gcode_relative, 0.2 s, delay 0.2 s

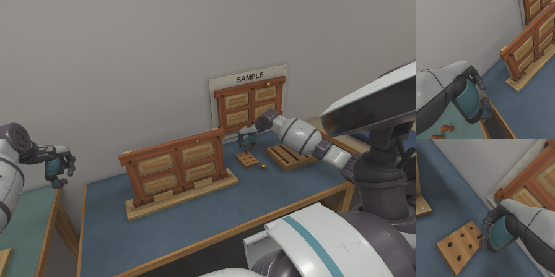R 943 -206 873, 10 -6 -99, 91 40 7, 24, tips 22 35 154, 34 80 154, 9 80 155. L 699 619 1134, 1 0 -100, -96 29 -1, 12, tips 24 -36 133, 26 -81 135, 9 -55 93. Base. Camera -65 370 1610, 82 -28 -50, -37 -93 -9

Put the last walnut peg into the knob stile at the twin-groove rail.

T1 G91 G1 X0.8 Y-0.6 Z-7.4 A0.0 B0.0 C0.0 S24.7
T2 G91 G1 X0.0 Y0.0 Z0.0 A0.0 B0.0 C0.0 S11.3
